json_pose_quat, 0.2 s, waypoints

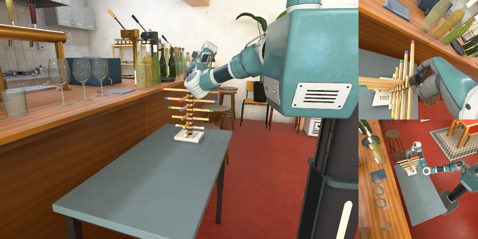R 366 -691 1057, 0 0 -100, 82 -57 0, 24, tips 14 28 124, 24 68 125, 6 66 125, -10 40 62, -21 39 56. Base. Camera 264 592 1215, 13 -95 -28, -99 -13 1
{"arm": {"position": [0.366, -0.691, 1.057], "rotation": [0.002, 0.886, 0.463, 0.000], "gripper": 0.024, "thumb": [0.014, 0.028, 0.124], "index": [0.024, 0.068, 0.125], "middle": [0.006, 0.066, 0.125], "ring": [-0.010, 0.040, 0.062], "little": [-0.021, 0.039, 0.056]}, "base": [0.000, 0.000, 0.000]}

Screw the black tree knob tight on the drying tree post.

{"arm": {"position": [0.366, -0.691, 1.058], "rotation": [0.000, 0.970, 0.243, -0.003], "gripper": 0.009, "thumb": [0.018, 0.051, 0.116], "index": [0.022, 0.055, 0.122], "middle": [0.005, 0.055, 0.120], "ring": [-0.010, 0.040, 0.059], "little": [-0.020, 0.039, 0.054]}}
